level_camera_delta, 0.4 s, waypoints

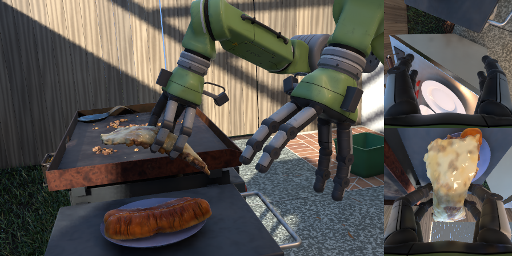R -76 219 776, -45 89 -12, 26 0 -97, 55, tips 19 -35 147, 18 37 147, -18 33 147, -18 -37 147. L 126 214 550, -45 87 -21, 77 50 41, 126, tips 18 74 147, 18 -74 147, -18 -74 147, -18 74 147. Camera 1212, -2 24 97, 100 8 0

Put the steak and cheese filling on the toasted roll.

R499552460499499501485t500505499i500493499m500494499r500506499 L500500500
